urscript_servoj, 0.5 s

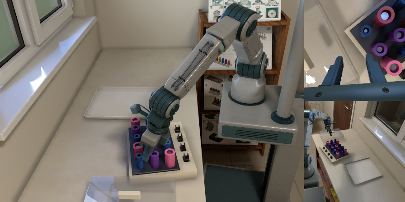R joints -77 41 -20 85 -3 51 75, 382 506 161, 27 -6 -96, -21 -98 0, 40. Torso joints 505. Base. Camera 152 1232 841, 24 -81 -53, -97 -25 -5
servoj([-1.3384, 0.7221, -0.3567, 1.4801, -0.0532, 0.8936, 1.3153])
rq_move(162)
set_torso([0.505])
set_base([0.000, 0.000, 0.0000])

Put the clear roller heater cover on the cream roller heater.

servoj([-1.2402, 0.9507, -0.2118, 1.0308, -0.0558, 1.0207, 1.0254])
set_base([0.000, 0.000, -0.0004])
